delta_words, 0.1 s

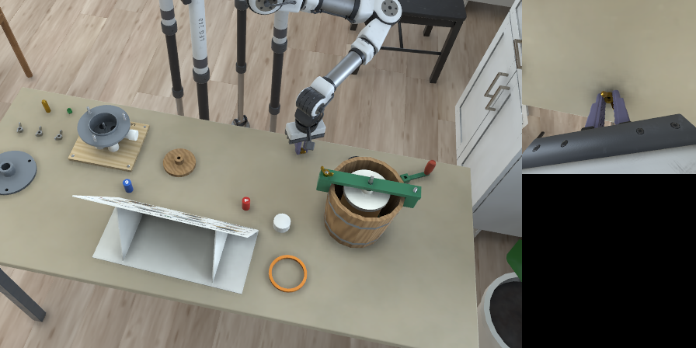R 184 1264 915, 0 100 0, -96 0 -28, 15. Base. Camera 1278, 4 84 54, 100 -4 0

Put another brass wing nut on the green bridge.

R right 1 up 13 tipaway 0 close 6 B500500500
